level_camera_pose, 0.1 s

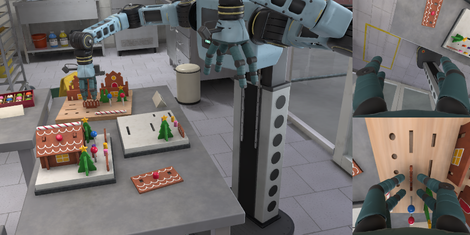R -371 489 1333, 0 100 0, -11 0 99, 23, tips 18 -20 131, 19 19 131, -19 19 131, -19 -20 131. L 120 262 824, 0 100 0, -56 0 83, 112, tips 19 66 131, 19 -66 131, -19 -66 131, -19 66 131. Base. Camera 563, -2 41 91, 100 4 0
R407622583500600500489500599023t500500500i500500500m500500500r500500500 L530566456500600500444500583112t500500500i500500500m500500500r500500500 B500500500

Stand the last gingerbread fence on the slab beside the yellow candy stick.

R407623583500600500489500599021t500503500i500497500m500497500r500502500
